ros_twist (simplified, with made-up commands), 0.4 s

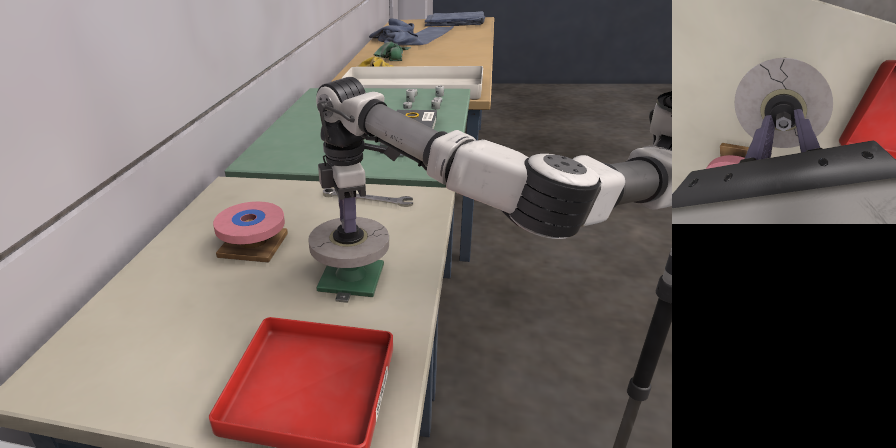R 802 14 989, 1 0 -100, -29 96 -1, 29. Base. Camera 699 854 1467, 13 -86 -50, -99 -11 -7

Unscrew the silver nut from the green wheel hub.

twist: {linear: {x: 0.001, y: 0.001, z: 0.000}, angular: {x: 0.01, y: 0.00, z: -0.35}}
gripper: {position: 0.002}
cmd_vel: {linear: {x: 0.000, y: 0.000}, angular: {z: 0.000}}
